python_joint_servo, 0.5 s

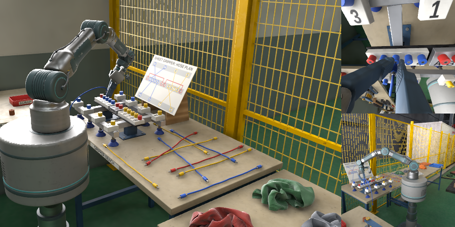R joints -44 59 62 19 76 -133, 436 503 1004, -42 3 -91, -17 -98 5, 11. Torso joints 296. Base. Camera -146 -1365 1599, 44 83 -34, 89 -46 4
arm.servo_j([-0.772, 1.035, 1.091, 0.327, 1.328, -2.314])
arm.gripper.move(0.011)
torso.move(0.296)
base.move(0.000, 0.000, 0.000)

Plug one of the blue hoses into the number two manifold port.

arm.servo_j([-0.773, 1.063, 1.089, 0.330, 1.301, -2.325])
arm.gripper.move(0.000)
